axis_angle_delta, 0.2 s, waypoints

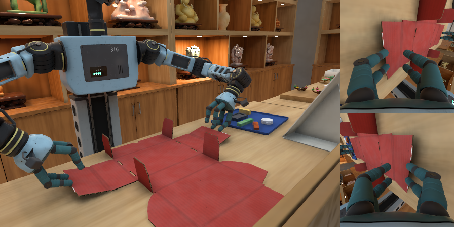R 481 -267 52, 0 70 -72, 0 -72 -70, 30, tips 19 -20 131, 19 26 132, -19 26 132, -19 -20 131. L 478 259 52, 1 -70 -71, 0 -71 70, 30, tips 19 20 131, 19 -26 132, -19 -26 132, -19 20 131. Base. Camera 1047 -365 342, -77 57 -28, 60 80 -4

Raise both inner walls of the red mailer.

right position: -0.1 2.7 2.9; rotation: 0.95 -0.03 0.30 0.6; gripper: 1.5; thumb: 0.0 -0.1 0.0; index: 0.0 -0.7 -0.2; middle: 0.0 -0.7 -0.2; ring: 0.0 0.0 0.0
left position: 0.0 -2.7 3.0; rotation: -0.97 0.09 -0.21 0.6; gripper: 1.4; thumb: 0.0 0.0 0.0; index: 0.0 0.7 -0.1; middle: 0.0 0.7 -0.1; ring: 0.0 0.0 0.0
base: 0.0 0.0 0.0
